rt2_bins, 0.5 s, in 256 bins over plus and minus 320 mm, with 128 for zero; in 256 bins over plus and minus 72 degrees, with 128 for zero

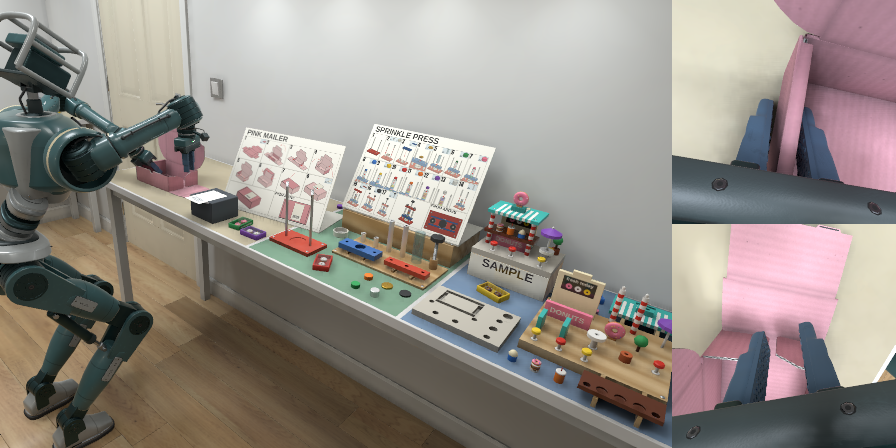R 487 -67 98, 0 0 -100, -90 -44 0, 26. L 506 194 23, 64 2 -77, 4 -100 0, 20. Base. Camera -487 -1514 600, 74 55 -39, 62 -78 7

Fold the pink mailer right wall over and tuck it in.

0 127 98 122 128 128 214 255 128 128 128 128 128 128 209 128 128 128
